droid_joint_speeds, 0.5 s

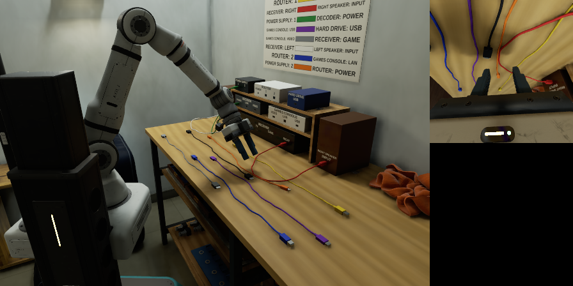R joints 60 19 119 -53 42 111, 201 -482 77, -37 -44 -82, 76 -65 1, 42. Torso joints 353. Base. Camera -763 -423 491, 93 6 -36, 5 -100 -3

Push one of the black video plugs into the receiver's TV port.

[0.04, -0.01, 0.05, 0.04, 0.11, 0.20, 0.62, 0.000, 0.000, 0.000, 0.000]
